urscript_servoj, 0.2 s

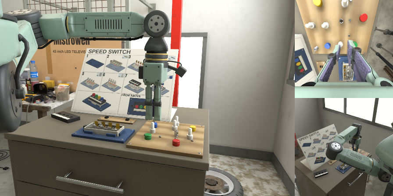R joints -48 108 80 118 70 91 8, 626 -100 69, 0 1 -100, -98 -17 -1, 19. Torso joints 577. Base. Camera 81 -338 246, 88 42 -22, 44 -90 1
servoj([-0.8351, 1.8912, 1.3955, 2.0561, 1.2152, 1.5804, 0.1456])
rq_move(214)
set_torso([0.577])
set_base([0.000, 0.000, 0.0000])

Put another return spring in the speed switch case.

servoj([-0.7080, 1.8966, 1.4325, 1.9744, 1.2205, 1.5649, 0.1070])
set_base([0.000, 0.000, -0.0001])
